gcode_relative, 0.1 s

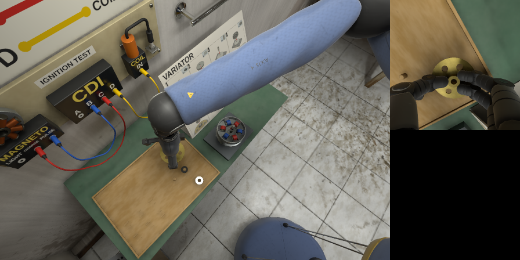R 833 9 13, 0 1 -100, 74 -67 -1, 16, tips 0 -25 158, 15 14 160, -15 15 160. Base. Camera 643 140 750, 22 -32 -92, -77 -64 4

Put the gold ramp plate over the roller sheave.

G91 G1 X0.0 Y0.0 Z0.0 A0.0 B0.0 C0.0 S0.6
